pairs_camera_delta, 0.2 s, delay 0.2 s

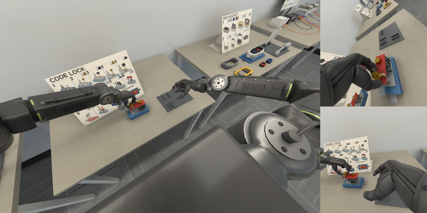R 79 -68 569, -71 59 37, -36 -77 53, 32, tips 12 8 104, 12 70 105, 5 37 62, -8 34 55, -18 33 50. L -166 -12 634, -1 57 82, -53 70 -49, 26, tips 13 -20 104, 20 -59 105, 5 -59 105, -8 -34 56, -17 -33 50. Base. Camera 624, 0 -56 -83

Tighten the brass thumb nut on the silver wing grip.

R: position x=+0 y=+0 z=+0 grip=+1 thumb thumb_x=+0 thumb_y=+0 thumb_z=+0 middle middle_x=+0 middle_y=+0 middle_z=+0 ring ring_x=+0 ring_y=+0 ring_z=+0 little little_x=+0 little_y=+0 little_z=-1 | L: position x=+1 y=-1 z=-1 rotation rx=+0.4 ry=-16.9 rz=-24.8 thumb thumb_x=+0 thumb_y=+0 thumb_z=+0 index index_x=+0 index_y=+0 index_z=+0 middle middle_x=+0 middle_y=+0 middle_z=+0 little little_x=+0 little_y=+0 little_z=+0
